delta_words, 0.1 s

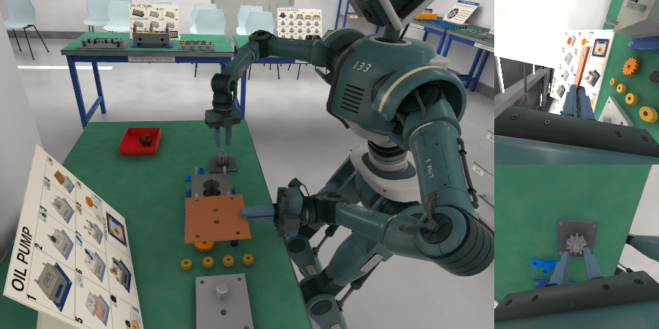R -60 548 1030, 0 100 0, 90 0 43, 26. L 20 494 587, -99 1 -13, 1 100 -1, 4. Base. Camera 638, 2 52 85, 100 -4 0

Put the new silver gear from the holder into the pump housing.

R down 1 cw 2 L up 2 tipleft 1 close 4 B500500500
